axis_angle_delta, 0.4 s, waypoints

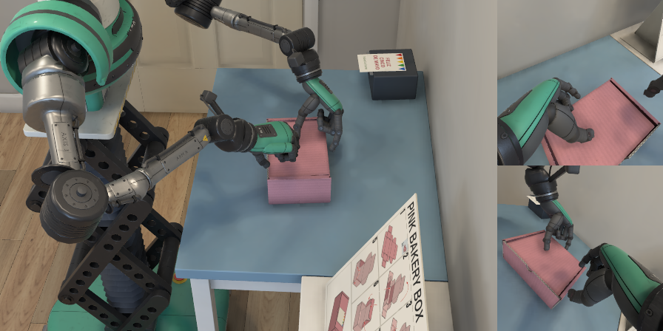R 408 -120 988, 15 26 -96, 88 40 24, 32, tips 15 14 124, 15 79 125, 7 43 75, -10 40 66, -21 39 60. L 480 -4 935, -28 -45 -85, -96 21 20, 46, tips 15 -5 124, 15 -88 126, 7 -44 74, -10 -40 66, -22 -39 60. Base. Camera 493 -1341 2080, -9 73 -67, 100 8 -5

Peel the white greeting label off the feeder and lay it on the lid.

right position: 0.0 0.0 0.0; rotation: 0.72 0.69 -0.04 0.1; gripper: 3.2; thumb: 0.0 0.0 0.0; index: 0.0 0.0 0.0; middle: 0.0 0.0 0.0; little: 0.0 0.0 -0.1
left position: 1.5 6.1 6.0; rotation: -0.31 -0.93 0.17 16.7; gripper: 2.0; thumb: 0.0 -1.8 0.0; index: 0.0 1.9 0.0; middle: 0.0 0.0 0.0; ring: 0.0 0.0 0.0; little: 0.0 0.0 0.0
base: 0.1 0.0 0.0
